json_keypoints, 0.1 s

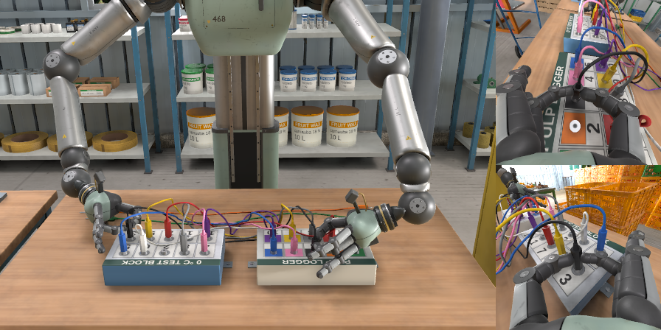R 533 -255 87, 65 73 -21, 75 -66 2, 7, tips 0 -15 129, 23 83 143, 0 10 130, -23 78 145. L 587 177 80, -3 -92 -40, -100 0 6, 7, tips 0 12 130, 23 -78 145, 0 -13 135, -23 -84 143. Base. Camera 1563 67 671, -92 -3 -38, -3 100 -2
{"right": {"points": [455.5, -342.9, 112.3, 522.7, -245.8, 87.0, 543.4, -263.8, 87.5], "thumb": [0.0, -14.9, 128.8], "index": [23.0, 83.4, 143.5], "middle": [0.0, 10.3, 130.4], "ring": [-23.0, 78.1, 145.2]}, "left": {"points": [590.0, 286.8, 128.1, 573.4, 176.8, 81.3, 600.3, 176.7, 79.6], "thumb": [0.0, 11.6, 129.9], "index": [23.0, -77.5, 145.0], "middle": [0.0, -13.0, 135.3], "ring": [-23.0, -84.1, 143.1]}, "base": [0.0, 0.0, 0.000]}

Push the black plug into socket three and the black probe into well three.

{"right": {"points": [454.2, -344.4, 109.6, 523.8, -250.1, 81.7, 538.8, -263.3, 81.9], "thumb": [0.0, -15.9, 128.8], "index": [23.0, 84.4, 143.5], "middle": [0.0, 9.3, 130.4], "ring": [-23.0, 78.4, 145.1]}, "left": {"points": [587.6, 291.3, 123.9, 575.1, 181.9, 75.2, 595.1, 182.0, 73.8], "thumb": [0.0, 8.6, 124.9], "index": [23.0, -94.5, 136.0], "middle": [0.0, -1.0, 123.3], "ring": [-23.0, -94.1, 136.1]}}
